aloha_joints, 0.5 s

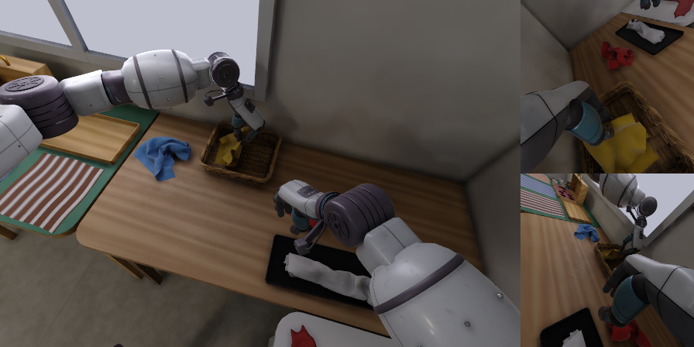R joints 114 69 -88 125 85 -52 3, 611 -194 192, 0 0 -100, 59 81 -1, 31, tips 21 32 153, 30 84 155, 6 84 155. L joints 106 29 -79 71 94 -70 -40, 854 76 113, -4 19 -98, -20 96 19, 0, tips 21 -46 153, 31 -63 155, 6 -60 154. Torso joints 411. Base. Camera 313 -221 777, 54 22 -81, 46 -89 7
[1.846, 0.505, -1.372, 1.238, 1.635, -1.223, -0.699, 0.00, 0.021, -0.046, 0.153, 0.031, -0.063, 0.155, 0.006, -0.060, 0.154, 1.981, 1.198, -1.541, 2.174, 1.476, -0.900, 0.049, 0.26, 0.021, 0.032, 0.153, 0.030, 0.084, 0.155, 0.006, 0.084, 0.155, 0.411, 0.000, 0.000, 0.000]

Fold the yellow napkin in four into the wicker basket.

[1.848, 0.473, -1.389, 1.213, 1.612, -1.233, -0.686, 0.00, 0.022, -0.061, 0.148, 0.030, -0.053, 0.151, 0.006, -0.056, 0.152, 1.981, 1.198, -1.541, 2.174, 1.476, -0.900, 0.050, 0.26, 0.021, 0.032, 0.153, 0.030, 0.083, 0.155, 0.006, 0.084, 0.155, 0.411, 0.000, 0.000, 0.000]
